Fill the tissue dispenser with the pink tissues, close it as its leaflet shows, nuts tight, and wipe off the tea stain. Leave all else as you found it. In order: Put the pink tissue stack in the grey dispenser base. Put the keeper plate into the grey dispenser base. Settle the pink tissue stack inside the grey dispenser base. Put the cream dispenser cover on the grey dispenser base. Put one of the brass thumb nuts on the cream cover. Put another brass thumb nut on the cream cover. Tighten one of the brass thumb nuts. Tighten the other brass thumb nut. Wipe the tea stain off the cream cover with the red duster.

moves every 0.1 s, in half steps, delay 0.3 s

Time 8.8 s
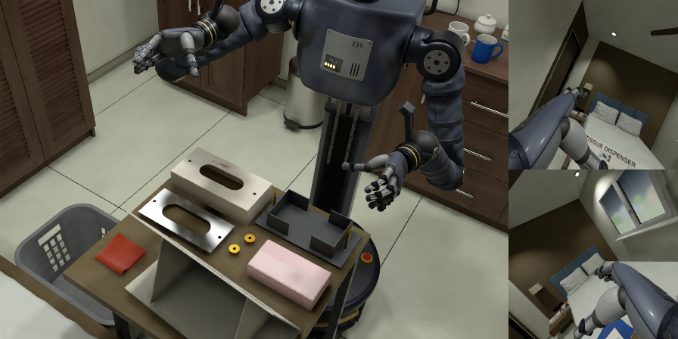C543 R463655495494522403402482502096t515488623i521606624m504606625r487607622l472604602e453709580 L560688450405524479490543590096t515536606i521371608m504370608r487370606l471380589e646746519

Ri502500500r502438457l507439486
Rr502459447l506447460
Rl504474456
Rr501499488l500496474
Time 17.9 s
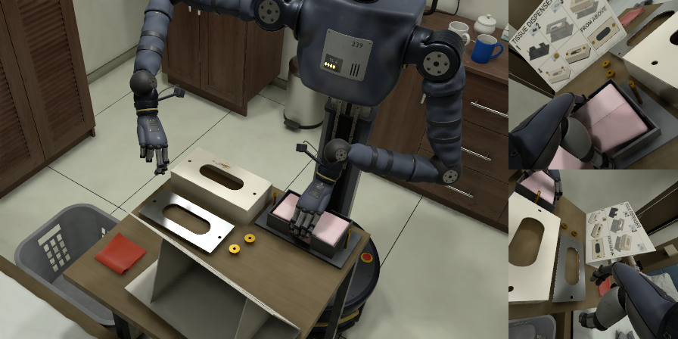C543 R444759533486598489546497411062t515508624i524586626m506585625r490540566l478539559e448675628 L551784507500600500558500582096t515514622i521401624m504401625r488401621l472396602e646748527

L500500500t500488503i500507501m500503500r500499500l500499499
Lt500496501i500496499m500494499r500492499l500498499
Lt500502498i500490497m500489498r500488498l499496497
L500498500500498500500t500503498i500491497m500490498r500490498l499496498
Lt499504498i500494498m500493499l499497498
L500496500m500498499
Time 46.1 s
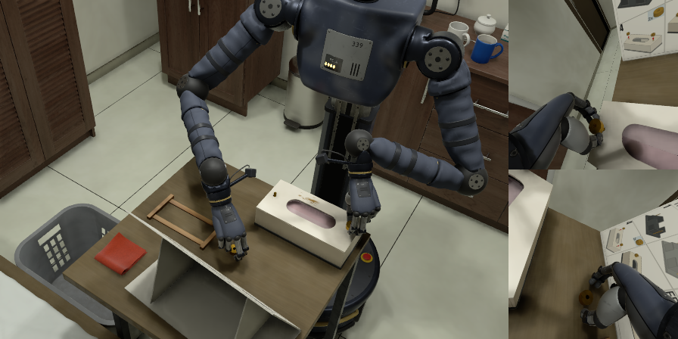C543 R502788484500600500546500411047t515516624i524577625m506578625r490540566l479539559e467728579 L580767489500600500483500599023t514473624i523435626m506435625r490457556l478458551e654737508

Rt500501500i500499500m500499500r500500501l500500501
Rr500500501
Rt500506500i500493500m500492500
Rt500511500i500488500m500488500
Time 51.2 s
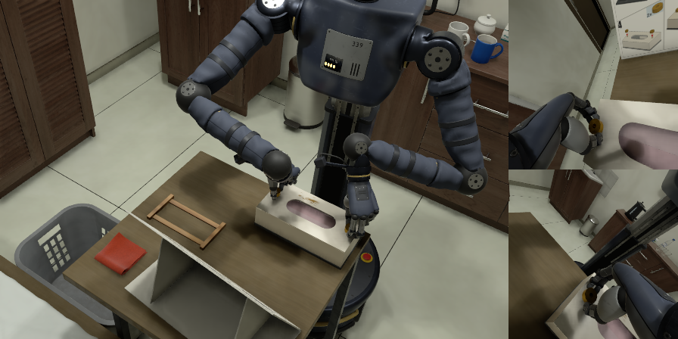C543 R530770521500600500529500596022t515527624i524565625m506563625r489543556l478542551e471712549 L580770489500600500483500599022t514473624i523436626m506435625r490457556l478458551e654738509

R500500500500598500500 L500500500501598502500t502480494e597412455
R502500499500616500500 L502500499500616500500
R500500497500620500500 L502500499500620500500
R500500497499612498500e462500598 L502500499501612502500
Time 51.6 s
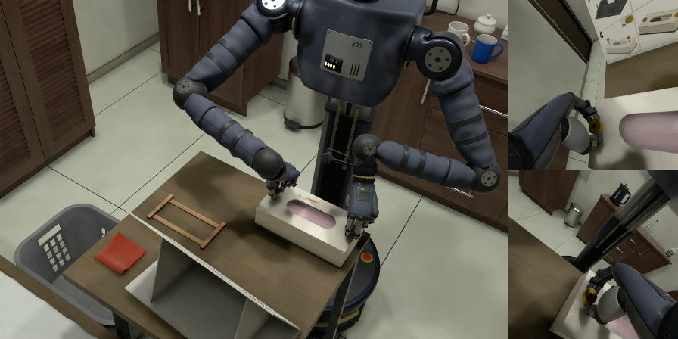C543 R530770521500600500558500581021t514527624i523564625m506563624r489543556l478542551e468714553 L580770489500600500515500599021t515472624i524437625m506436625r490457556l478458551e661733507

R500500497499602498500 L502500499502602503500
R500500497499590498500 L503500498502592503500
R502500499499580498500 L503500498501580502500
R502500499499572498500 L502500496501572502500e487454464
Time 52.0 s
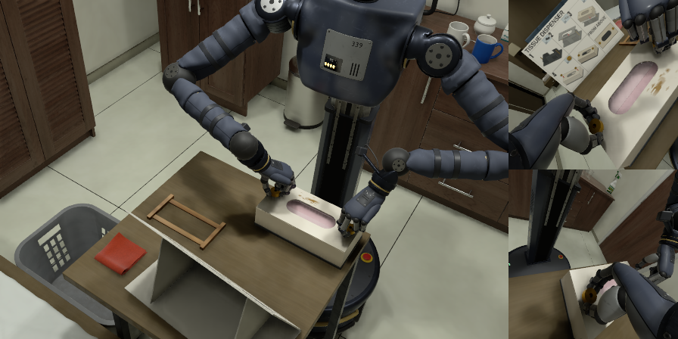C543 R530770521499600500600500510021t514527624i523564625m506562625r489543556l478542551e459715573 L580770489501600500584499554021t515472624i524437625m507436625r490457556l478458551e678710498

R502500499500570500500 L502500496501570502500
R502500499500572500500 L502500496500570500500
R503500498500572500500 L501500494500572500500
R502500499500574500500 L499500496500576500500
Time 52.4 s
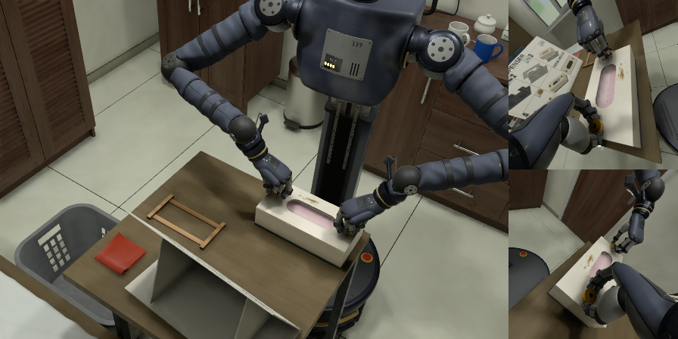C543 R530770521500600500588500453021t514527624i523563625m506562624r489543556l478542551e456716588 L580770489500600500600500498021t516472624i524436625m507436625r490457556l478458551e679698491

R502502499501588502500 L499500496500590500500
R502502496500608503500 L499500496502608499500
R500502497500620503500t505520494i499491497m500493497 L499500496502620499500e405514452
R500500497501622502500 L499500496503622500500
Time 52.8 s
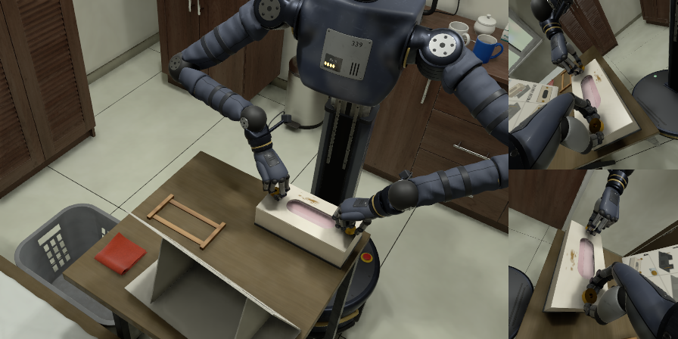C543 R530770521501600500550500414021t513526624i523563625m506562625r489543556l478542551e460722597 L579770489500600499584499446021t517472624i525436625m507436625r490457556l478458551e673696485

R500500497501622502500 L496500495502622499500t499481494i497512497m499509497
R500500497501618502500 L498498497500620500500
R503500498501582502500e602538472 L498498497500582500500e427498481
R503500498501536502500 L496500495500534497500
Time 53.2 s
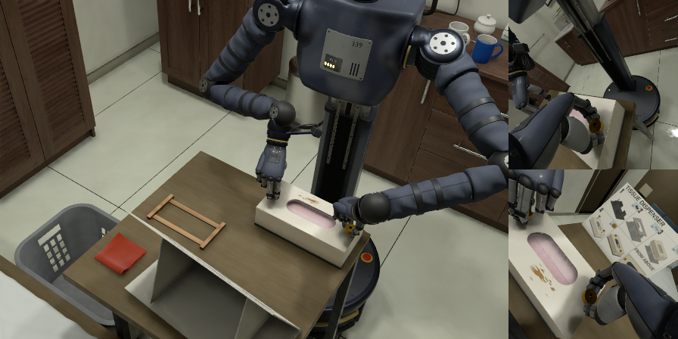C543 R529770521501600500467500406021t513526624i524562625m506561624r489543556l478542551e481741603 L579770489499600500513500401021t517471624i525436625m507435625r490457556l478458551e655699476

Rt507522494
R502500496501500502500 Lt498482495
R500500497500500500500 L499500498500500500500
hold
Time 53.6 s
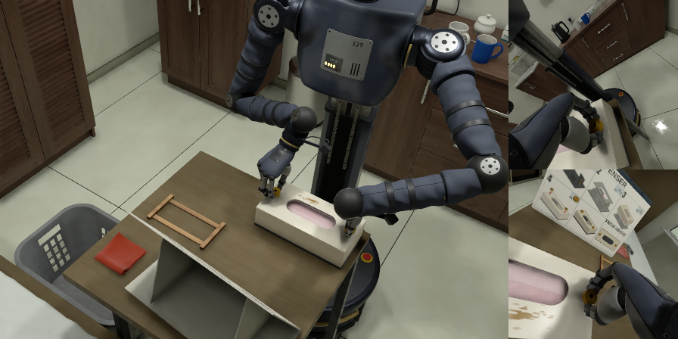C543 R529770521501600499426500432021t513526624i524562625m506562624r489543556l478542551e502750600 L579770489500600501466501406021t516471624i524435626m506435626r490457556l478458551e641699471

R500500497 L499500498
hold
Rt505521494 Lt499483495i499511497
Rt502510498i499496499m500497499 Lt499492498i499505499m500504499
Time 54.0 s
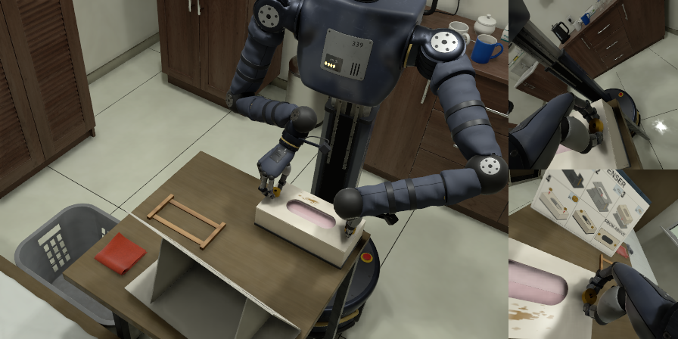C543 R529770521501600499426500432021t514526624i524562625m506561624r489543556l478542551e502750600 L579770489500600501466501406021t515471624i523436626m506435626r490457556l478458551e641699471

Rt499500500i500501500m500501500 Lt500501500i499500500m500499500
Rt500498500i500502500m500502500 Lt500502500i499498500m500498500
Rt500498500i500503500m500503500 Lt500503500i500497500m500497500
Rt501497500i500504500m500504500 Lt500504500i500497500m500497500
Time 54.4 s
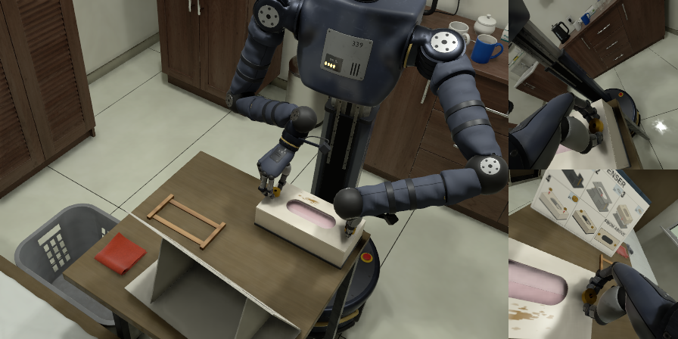C543 R529770521501600499426500432022t514525624i524563625m506562624r489543556l478542551e502750600 L579770489500600501466501406022t515472624i524435626m506435626r490457556l478458551e641699471

Li500496500m500497500r500502502l500501502
Li500497499m500498499r500501504
Rt500500499i500502500m500503500r500499501l500499501 Li500499499r500503505l501502506
Rt500502500i500502500r500500503l500500503 Lr500501506l501501503
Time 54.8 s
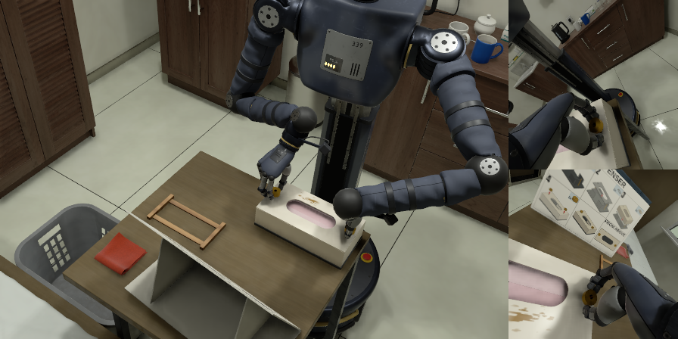C543 R529770521501600499426500432030t514521625i524567625m507565624r489543556l478542551e502750600 L579770489500600501466501406030t515476624i523431626m506431626r490457556l478458551e641699471

Rt501502500r500500504l500499504 Ll501502504
R502500499501470502500t501502500m500502500r500499503l501497504 L500500500500472500500r500500504l501501503
R503500498501426502500m500501501r500499502l501498504 L499500498497430500500r500500502
R503500498501398502500r500500502e375446521 L500500497497400500500r500500502l500500502
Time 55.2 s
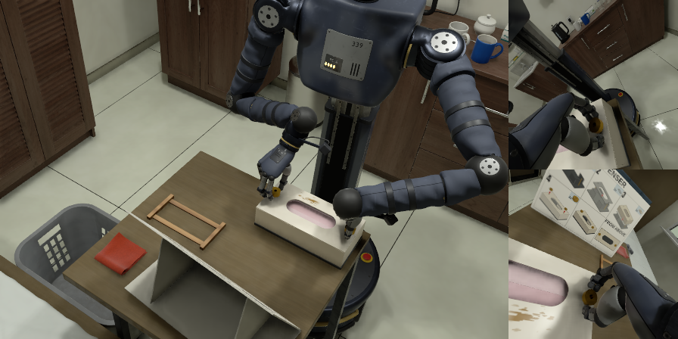C543 R529770521501600499426500432032t514522624i524569625m507569625r490542558l478541553e503750600 L579770489500600501466501406032t515477624i523429625m506429625r490460562l478460556e641699471

R502500499500390500500t500501500r500500502 L502500499500390500500
R500498500499390498500r500500502l501500501 L503498500501390502500e595486535
R501498502500390497500 L503500500501390502500
R498498501500398497500t499502500r500499501 L502498499500398503500
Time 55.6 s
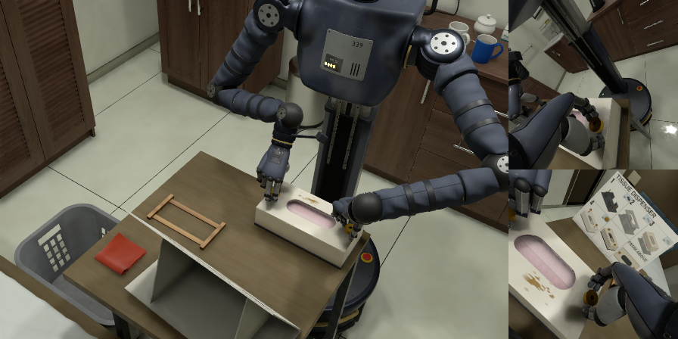C543 R530771520499600500473500404032t515523624i524569625m507570625r490542562l478539557e488744602 L579770489501600499520499402033t515477624i523429625m506429625r490460565l479461559e651700474

R498496501500410497500r500499501 L502500499498408501500
R498496501500418497500 L501500502500416500500
R500498500500420497500r500499501 L501500504501420502500e541502534
R499498498500420497500 L500498503500422503500e540526545
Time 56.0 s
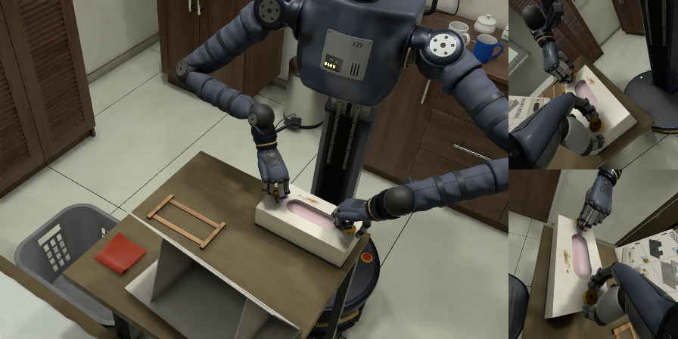C543 R530771521499600500548501412032t515523624i524569625m507570625r490541563l479539558e464727599 L579770488501600500583499444033t515477624i523429625m506429625r490460566l479461559e669697482

R499498498500420497500r500500501 L500498503498422501500e533550556
R500498500500418497500l500500501 L500500503500420500500e522562558
R501498502499416498500r500500501 L500500500500416500500
R500500500500410500500r500500501 L500500500499410498500
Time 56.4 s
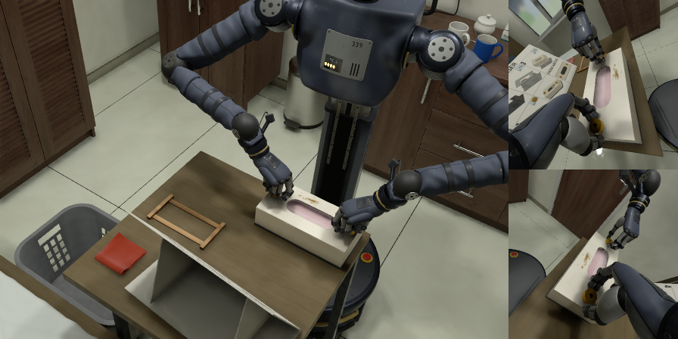C543 R530770521499600500589501454031t515524624i524569625m507570625r490540564l479539558e455716590 L579770489500600500600500499033t515477624i523429625m506429625r490460566l479461559e679698490

R500500500503400500500 L497500500497400500500
R500498500503394500500 L497500500497392500500
R500498500500392500500 L499500498499390498500
R500498500500390500500 L500500500499390498500
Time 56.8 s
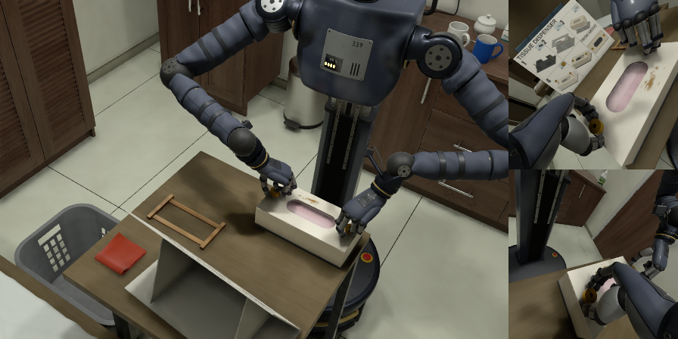C543 R530770521500600499598500518031t515524624i524569625m507570625r490540565l479539559e456713576 L579770489500600501580499559033t515477624i523429625m506429625r490460566l479461559e681711501

R499498498501390502500 L500500503500390497500t500499500e386598555
R499498498501414502500 L500500503500414497500
R499500498501458502500 L500500503499456496500
hold
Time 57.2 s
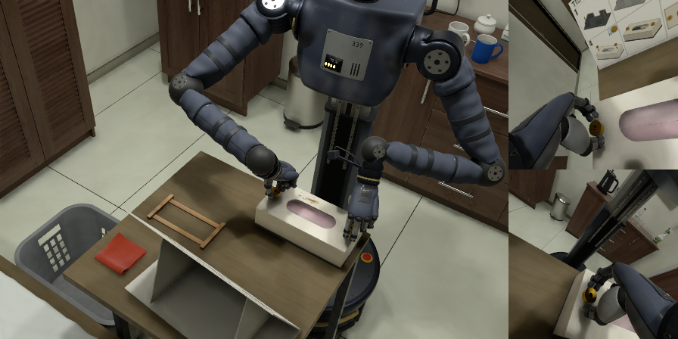C543 R530770521501600499555500583031t515524624i524569625m507570625r490540566l479539559e465713557 L579770489498600500512500599033t515477625i523429625m506429625r490460566l479461559e666733513

hold
L498500501
hold
Rt500504500i500497500m500495500 Lt500495500i500503500m500504500
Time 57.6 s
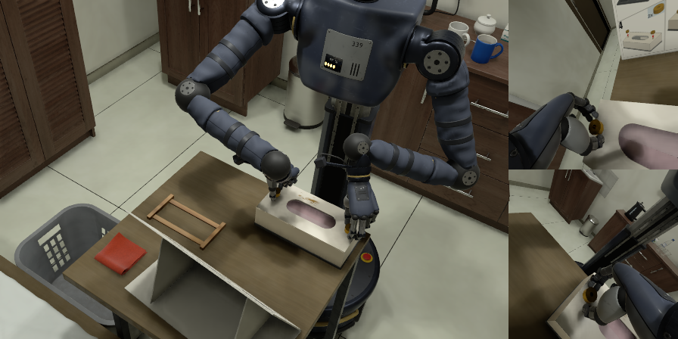C543 R530770521500600500529500596031t515524624i524570625m507570625r490540566l479539559e470711548 L579770489500600500482500598032t515477625i523429625m506429625r490460566l479461559e653742518

Rt500505500i500496500 L500500500500502500500i500504500
R501500502500502500500t500505500i500496500m500498500 Lt500495500i500504500m500504500
R500500500500504500500t500503499i500499500m500498499 L502500499500504500500t500499499i500502500m500501500
R499500498500504500500t501510497i499496499m499495497r500500498l500500498 L500500497500506500500t500493498m500502499
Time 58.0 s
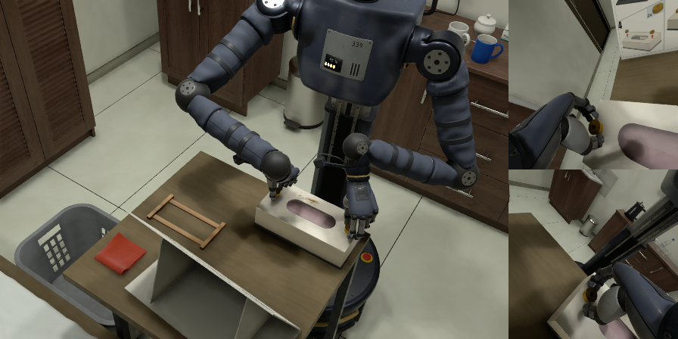C543 R530770521500600500530500596028t515526624i524569625m507568626r490540566l479539559e470711548 L579770489500600500483500598029t515475625i523431625m506431625r490460566l479461559e653742518

R500500500500508500500t501511496m499493497r500500497l501500497 L500500497500508500500t501485496i500504499m500505498r500500497l500499498
R500500500500520500500t501510497i499495498 L500500500500518500500t501478494i499508498m500508497l501500497
R500500500500558500500t501512497i499493498m500492498r500500497l501501497 L502500499500558500500i499507498r500500497l501499497
R502500499500598500500r500500497e454506571 L500500497500598500500i499507498m500508497r500500497l501499498e602416446
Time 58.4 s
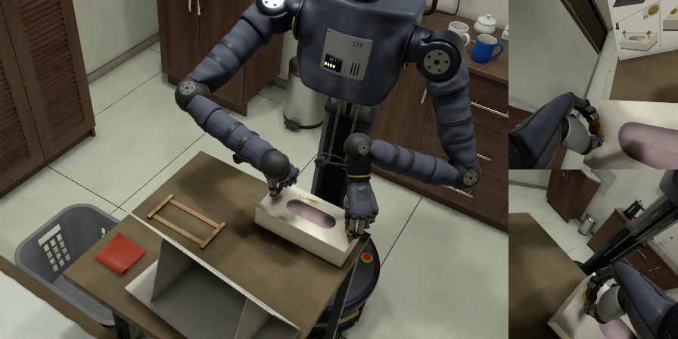C543 R530770521500600500532500595023t515529624i524567625m506567625r490540565l478539558e470711549 L579770489500600500486500599025t515474624i523434625m506434625r490460566l479461559e654742518

R502500499500616500500t502513497l500500498 L500500497501616502500r500500497l500500498
R499500498500618500500t502516496i499493499m500493498r500501497l500500498 L500500497501620502500m500507498r500500497l500500498
R499500498499612498500i499493498l500501498 L500500497501614502500t501481494i499506498m500506498r500500497l500500498
R500500500499604498500t502518495i499492498m500493497r500501497l500501498 L500500497501606502500t500482495i499505499l500499498
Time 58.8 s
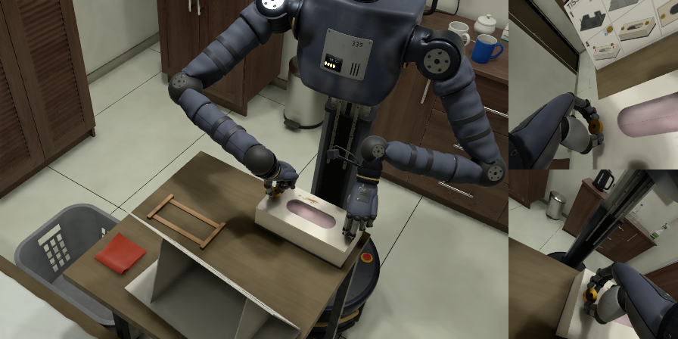C543 R530770521499600500575500566022t515529624i524566625m506565625r490540561l479540555e465713557 L579770489501600500536500593022t516472624i523435625m506435624r490460562l479460556e666733512

R502500499499594498500t501516495l500501498 L500500497502596503500m500505498r500499498l500499498
R502500499500584500500t501515496i498493499m500494498r500501498 L500500497502586503500t499483495r500499498l500499498
R502500499500580500500t502513496i498494498m500495498l500501499e509524567 L499500496501580502500e489452456
R502500499500578500500t502512497r500501499 L499500496501578502500t499485496r499499499l500499499
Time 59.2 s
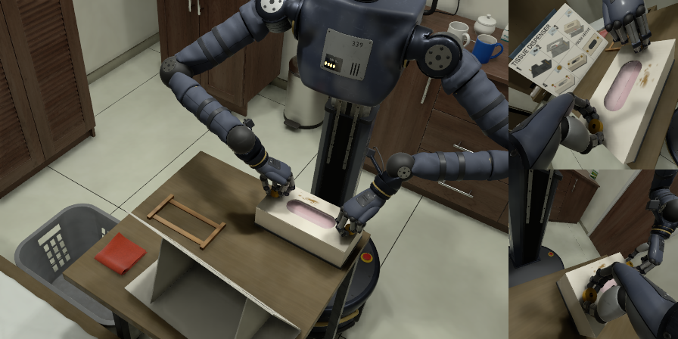C543 R530770521500600500600500491021t515529624i524566625m506565625r490541558l478541552e456714578 L579770490502600500593498537022t516472624i523435625m506436624r490460558l479459553e680711501

R502500499500578500500t502512497i499495499m500496499r499501499 L499500496501578502500m500505499
R502500499498580501500i499496499 L498500497501580502500r500499499
R503500498498590501500i499495499 L498500497501590502500t498486496i500505498r500498499
R503502498500604500500r500501500 L498500497501606502500m500505498
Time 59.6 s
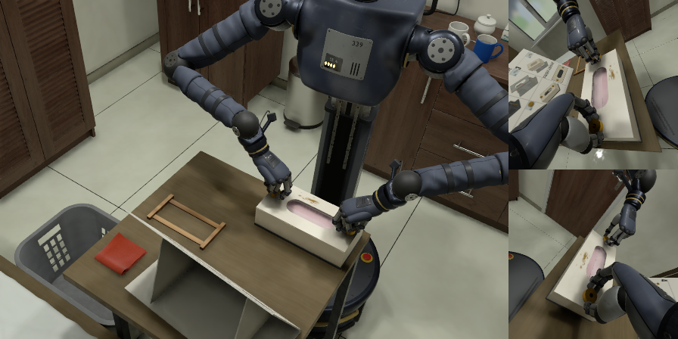C543 R530770521500600501578500437022t514528624i524566625m506565625r490542556l478542551e456717592 L580770489501600500598499479022t517472624i523435625m506435624r490459557l478458551e678701492

R503502498500616500500 L498500497501618502500t497487496
R502500496500622503500t503511497i499497499m500497499 L498500497501622502500e398516453
R502500496500622503500 L496500498500622500500t498485496i499507499m500506498
R502500496501622502500t504511498 L496498498500622500500t498484495i499507498e391496460
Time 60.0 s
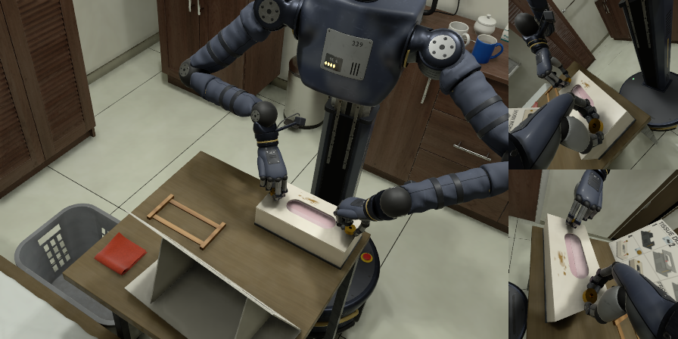C543 R530770521501600500518500402022t513528624i524565625m506565625r490543556l478542551e466729602 L580770489500600499560499420022t517472624i524434625m506435625r490457556l478458551e668703484

R502500499501596502500t505512497 L497498500502596499500t499483495i499508498m500508497
R502500499501548502500 L497498500500548497500
Lt499484495
L497500500500502500500t499485496
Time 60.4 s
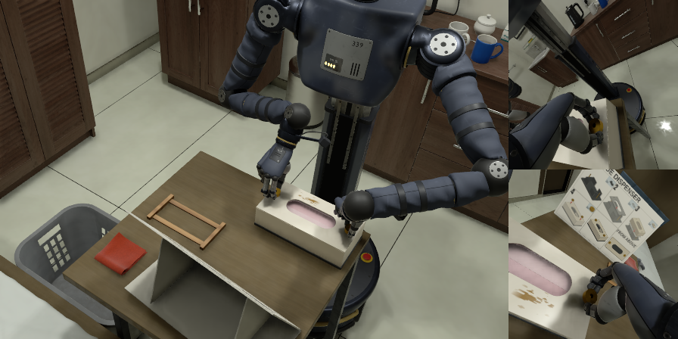C543 R530770521501600499435500424022t513528624i523565625m506565625r490543556l478542551e496748602 L580770489499600500477499403022t516471624i524434625m506434625r490457556l478458551e648704475

Rt505513497i499496499 Lt499490498i499505499m500505499
Li499506499
R502500496501496502500t502507498i500498499m500498499 L499500498500496500500t499495498i499503499m500503499
R502500496501488502500t499500500i501500500m500499500 L498500501500488500500t500500499i500501500m500501500
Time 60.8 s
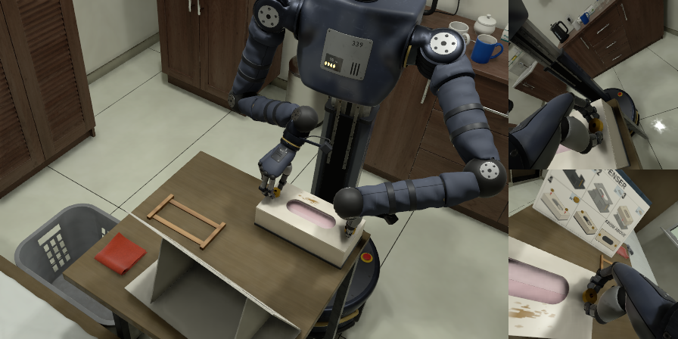C543 R530770521500600499427500432022t514528624i523566625m506565625r490543556l478542551e504750601 L579770489500600500466500406022t516471624i524434625m506434625r490457556l478458551e642704474

R502500496503458500500t500498500i500502500m500502500 L498500501500460500500t500501500i500499500m500499500
R500502497503416500500t500498500i500503500m500503500e395462518 L500500500500418500500t500502500i500497500m500497500e565496516
R500502500500388500500t501498500m500503500 L502500499500390500500t500502500
R500500503500378500500i500501500 L500500500500380500500
R500500503502380499500 L501500502500380500500
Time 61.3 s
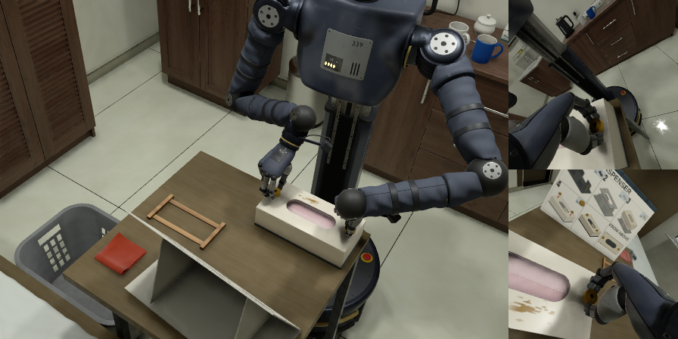C543 R530770521500600500437500422025t513526624i524566625m506566626r490543556l478542551e500749602 L579770489500600500479500402024t515473624i524433625m506434625r490457556l478458551e645704475

R498502501502382499500 L503500500500382500500t500502500r500502502l500501502e591476543
R497500500502390499500m500502500r500498503l501498502 L502500499500390503500r500501504
R497500500500404497500 L500500500500404503500m500499500r500501504l500501502
R497500500500412497500i500501501r500498503l501498503 L501500504501414502500l501502503e547510545
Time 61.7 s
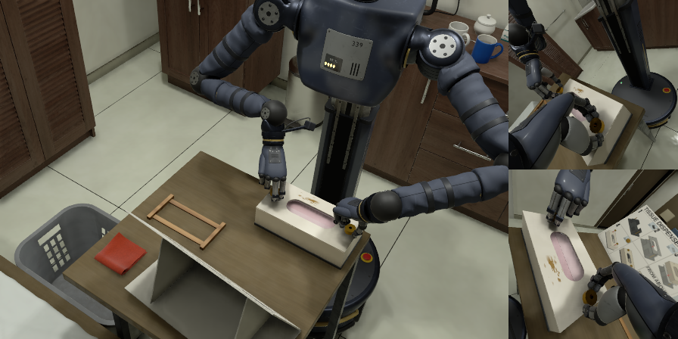C543 R530770521499600500517500401030t514523624i523569625m506569626r490543556l478542551e471733603 L579770489501600499560499420029t515475624i524430625m506431625r490457556l478458551e665702482

R497500500502414499500t501500500r500498503l500499505 L501498504501416502500r500503504l501501503e540538558
R497500500502414499500i500501500r500498503 L500500503498416501500r500502504e530560568
R500502500502412499500r500498503 L500500500497414500500l500500502
R500502500502404499500r500500502l501500502 L500500500499404498500r500500502e498574562
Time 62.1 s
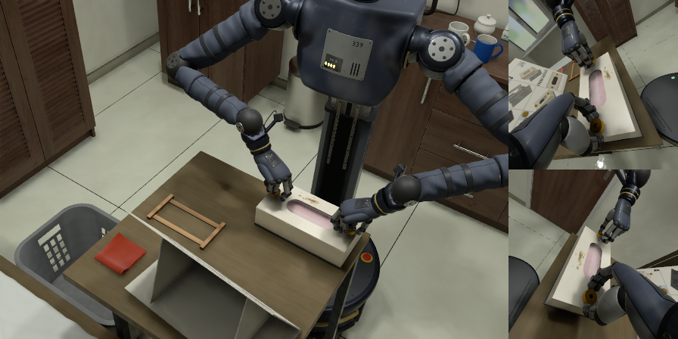C543 R530770521500600499579500438031t514523624i523569625m506570626r490541559l479540553e457718593 L579770489501600500598499481031t515476624i524430625m506430625r490458560l478460554e678700491

R500500497500392500500r500500502 L499500498497394500500r500500502l500500502
R500498497500384500500m501500500l501500502 L499502498497384500500
R500498500503380500500r500500502 L499500498497380500500l500500502
R500500500503378500500l500500501 L500500500499378498500r500499501e389618576
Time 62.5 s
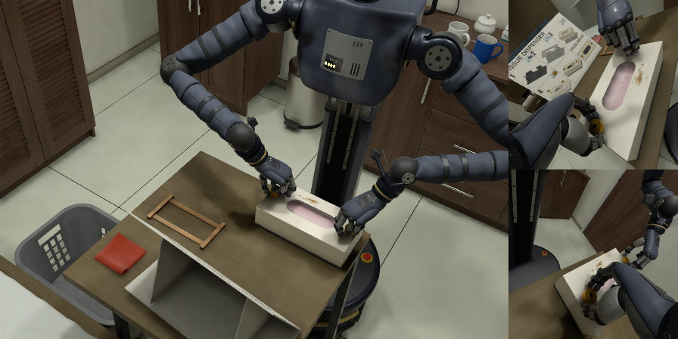C543 R530770521500600500600500499032t515523624i523570625m506570626r490539563l478539558e456714579 L579770489500600501590499544031t515476624i524430625m506430625r490460564l478460557e681713504

R500500500501378502500r500501501 L500500500499378496500
R500498500501408502500r500501501 L500498503499410496500l501501501
R499498498501456502500 L498498504500458497500
R498500501501488502500
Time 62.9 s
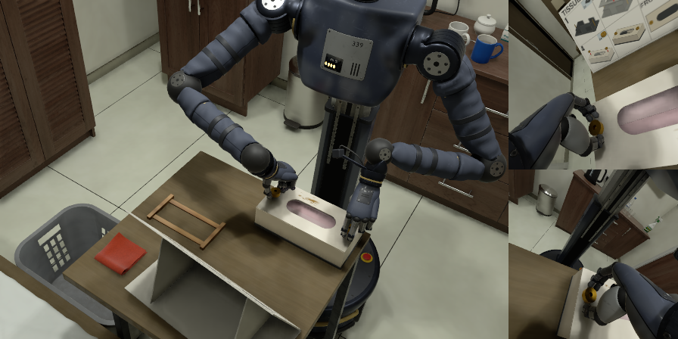C543 R530770521501600499566500575032t515523624i523570625m507570626r490539565l479539560e465713557 L579770489499600500523500597032t515477624i524430625m506430625r490460566l478460559e665737520

hold
hold
hold
Rt500505500i500496500m500494500 Lt500496500i500505500m500505500
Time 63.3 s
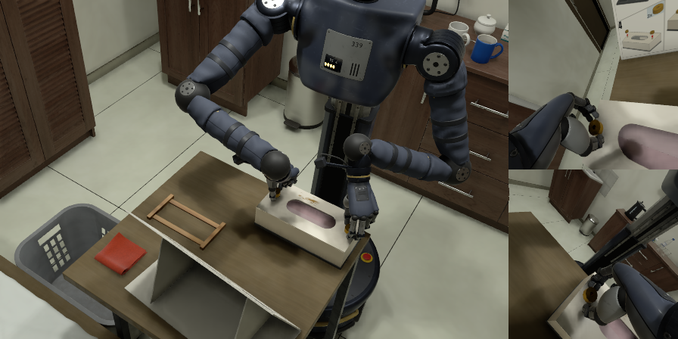C543 R530770521500600499530500596032t515523624i523570625m507570626r490540566l479539560e470712549 L579770489499600500482500598031t515477624i524430625m506430625r490460566l479461560e651746527

R500500500500502500500 L501500502500502500500
R502498499500504500500t500505500i500496500 L501500502500504500500t500496500m500505500
R502498499500506500500t500501500i500500499m499498499 L500500500500506500500t500499500i499500500m500500499
R500500500500508500500t501508498i499497499m499495498r500500498l500500498 L500500500500508500500t500492498i499503499m500504498r500500498l500500498
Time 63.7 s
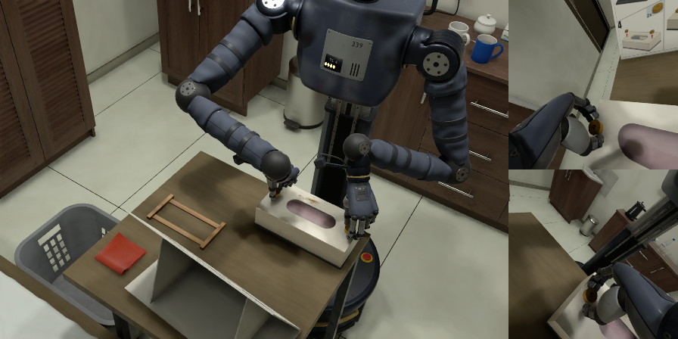C543 R530770521500600500530500596027t515526624i524568625m507568626r490540566l479539560e470712549 L579770489500600500483500599027t515475624i524433625m506432625r490460566l479461560e651746527

R500500500500518500500t501515495i499493498m499492496r500500497l501500497 L500500500500518500500t501485496i499506498m500507497r500500497
R500500500500558500500t502517494i499491498m500491496 L502500499500558500500t501482495i499508498m500509497l501500497e567458463
R500500500500598500500r500500497l501501497 L502500499500598500500t501483495r500500497
R500500500500616500500t502517495i499491498m500491497r500500497 L502500499500616500500t500482494i499507498m500509497r500500497l501499497
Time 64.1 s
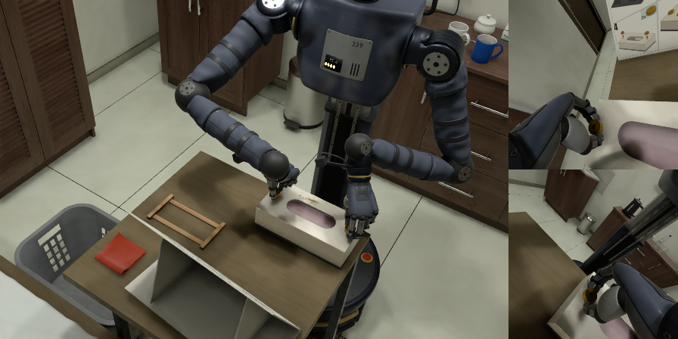C543 R530770521500600500535500594023t515528624i523567625m506566625r490540565l478539559e470712549 L579770489500600500489500599023t515473624i523436625m506434625r490460565l479461559e653745526

R500500500500618500500t502518495l500500498e453504602 L502500499500620503500i499506498m500508497r500500497e601380422
R500498500499612498500r500500497l500500498 L502500499500614503500t499483495r500500497l500500498
R500500500499606498500t502518495l500500498 L503500498501606502500i499505499m500507498r500500497l500500498
R501500502499598498500t501517495i499493498m500493498r500501497l500501498 L502500496501596502500t498484496l500500498
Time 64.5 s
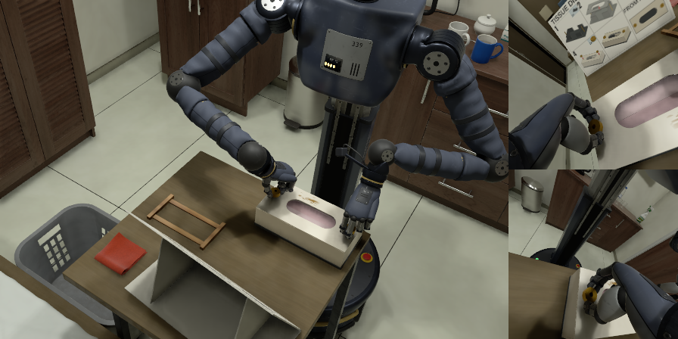C543 R530770521499600500587501548021t515529624i524566625m506564625r490540561l479540555e463715563 L579770489501600500556499583020t517472624i523437625m506436624r490460561l479461556e671732516

R503500500499588498500t501515496m500494498l500501498 L502500496502588503500t498485496r500499498l500499498
R503500500500584500500t501513496i499495498m500495498 L501500494502584503500t498487497i499504499m499506498r500499498e487448447
R503500500500584500500t502512497i499495499r500501499l500501499 L501500494501586502500t498488497i500504499m499505498l500499499e472452441
R504500499500586500500i499496499m500496498l500501499 L501500494500588500500t497490497i500503499r499499499l500499499
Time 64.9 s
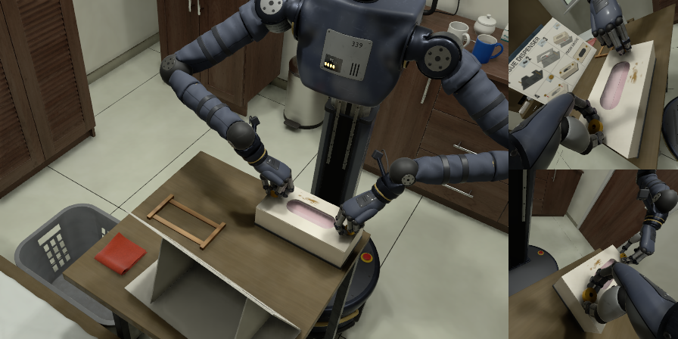C543 R530770521500600500597500474021t514529624i524565625m506564625r490540558l479540553e455715582 L579770490501600500598499521020t517472624i523437625m507436625r490460558l479460553e681711502

R504500499498590501500t503514496r499501499 L498500494500590500500t497491498m500504499
R504500499498602501500t503513497r499501499 L498500494501602502500t496492498i499503499r500499499l500499499
R503500498498614501500 L498500494501616502500r500498499e418516452
R505500496500620500500 L496500495501622502500
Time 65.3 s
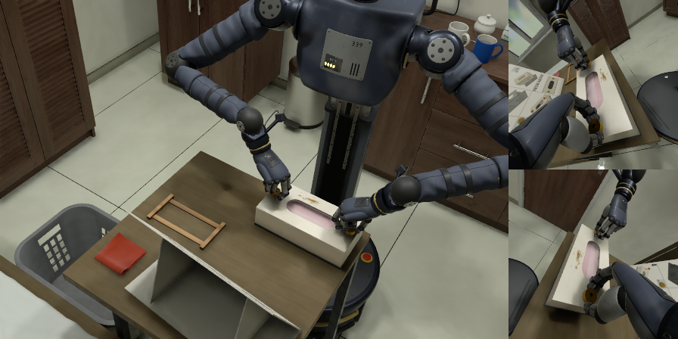C543 R530770521500600501563501422022t514528624i524565625m507564625r490541557l478542551e457719595 L580771490501600500591499459021t517472624i524436625m506435625r490459557l478459552e677702491

R504500495500622500500t504514496r500501500 L496500495501622502500
R502500496500622503500 L495500496500622500500
R503500498500614503500 L496500498500614500500e402500467
R503500498501572502500t505516496 L496500498502572499500
